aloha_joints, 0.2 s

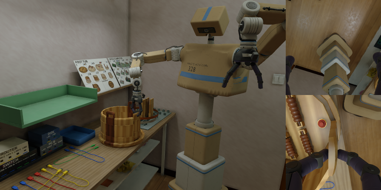R joints 79 46 -104 100 -69 -11 40, 353 -324 225, 0 0 -100, -21 98 1, 7, tips 0 -12 145, 0 11 146. L joints 156 44 -141 104 -85 41 -89, 336 401 561, 0 0 -100, 77 -64 0, 126, tips 0 75 146, 0 -74 147. Torso joints 739. Base. Camera 1189 829 716, -59 -77 -24, -80 61 2
[2.727, 0.776, -2.453, 1.817, -1.478, 0.715, -1.550, 1.00, 0.000, 0.075, 0.146, 0.000, -0.074, 0.147, 1.385, 0.809, -1.821, 1.744, -1.206, -0.189, 0.703, 0.05, 0.000, -0.012, 0.145, 0.000, 0.011, 0.146, 0.739, 0.000, 0.000, 0.000]

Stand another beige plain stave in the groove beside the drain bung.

[2.727, 0.777, -2.453, 1.817, -1.478, 0.715, -1.549, 1.00, 0.000, 0.075, 0.146, 0.000, -0.074, 0.147, 1.354, 0.797, -1.829, 1.709, -1.175, -0.204, 0.678, 0.00, 0.000, 0.017, 0.127, 0.000, -0.031, 0.115, 0.739, 0.000, 0.000, 0.000]
